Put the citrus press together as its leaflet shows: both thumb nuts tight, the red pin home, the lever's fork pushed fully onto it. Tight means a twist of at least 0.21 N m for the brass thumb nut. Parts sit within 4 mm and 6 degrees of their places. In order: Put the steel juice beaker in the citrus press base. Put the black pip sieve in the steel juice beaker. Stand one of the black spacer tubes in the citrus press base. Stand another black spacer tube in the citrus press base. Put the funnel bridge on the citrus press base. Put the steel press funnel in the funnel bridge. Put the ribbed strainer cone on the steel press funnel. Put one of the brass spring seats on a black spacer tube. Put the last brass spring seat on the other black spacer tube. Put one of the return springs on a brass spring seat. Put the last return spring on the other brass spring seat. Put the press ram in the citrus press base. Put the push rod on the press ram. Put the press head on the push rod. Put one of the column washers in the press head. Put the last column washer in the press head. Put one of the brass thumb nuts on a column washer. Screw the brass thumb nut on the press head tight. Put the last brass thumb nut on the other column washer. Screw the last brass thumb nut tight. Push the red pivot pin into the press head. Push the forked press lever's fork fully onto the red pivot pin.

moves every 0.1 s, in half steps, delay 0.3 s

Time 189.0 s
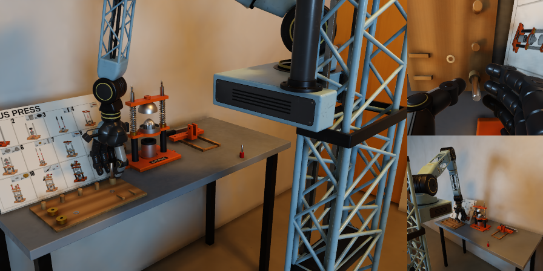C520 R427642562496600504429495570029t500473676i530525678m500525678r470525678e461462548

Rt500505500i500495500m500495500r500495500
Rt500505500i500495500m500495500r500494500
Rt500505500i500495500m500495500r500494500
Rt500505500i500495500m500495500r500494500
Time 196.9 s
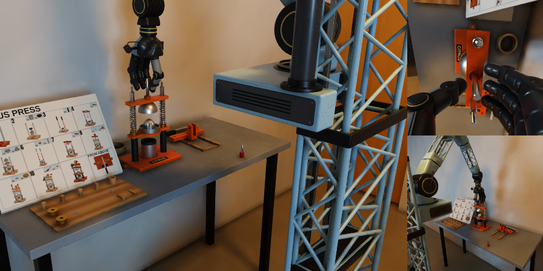C520 R451583617496600504429495570027t500474676i530523678m500524678r470523678e509422569

R518448516t500490500i500510500m500510500r500511500
R535478533500502500500t500488500i500511500m500511500r500512500
R551516552t500488500i500512500m500511500r500512500
R561540562498502499500t500488500i500512500m500512500r500512500
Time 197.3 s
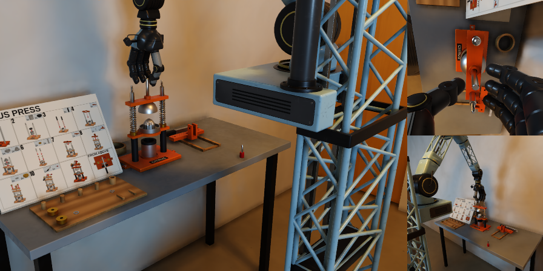C520 R452575618496600504429494570035t500470676i530528678m500528678r470528678e512419566

R564552569t500488500i500512500m500512500r500512500
R562554572500502500500t500490500i500509500m500509500r500509500
R559554575i500506500
R554552579501502498500
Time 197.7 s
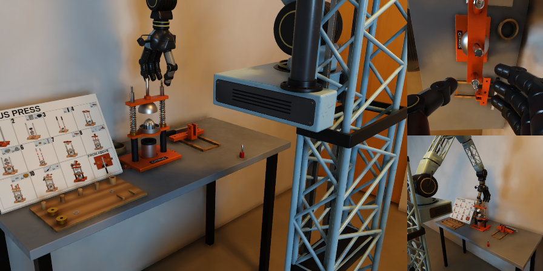C520 R463579629497600503430495571061t500457676i530541678m500542678r470542678e516419572

R547552581501504498500
R543552583
R539552585500502500500
R535552587
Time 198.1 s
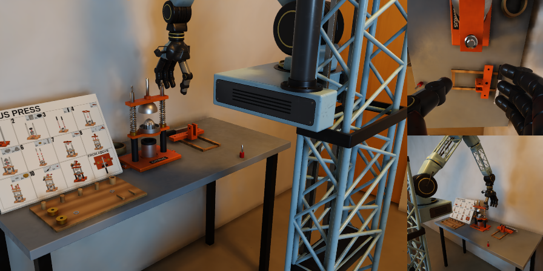C520 R476591645497600503431496572075t500450676i530548678m500548678r470548678e517427586

R532560582500502500500
R527570572
R520584551
R512594531
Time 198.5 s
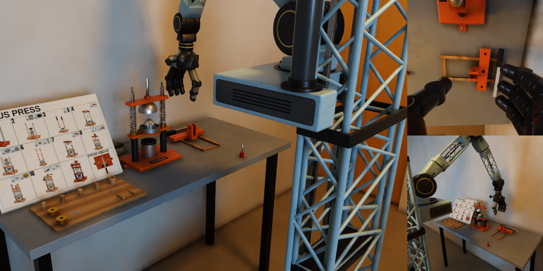C520 R484603664498600502432497573076t500449676i530549678m500548678r470548678e519437602

R505584514
R500564503
R498534499
hold
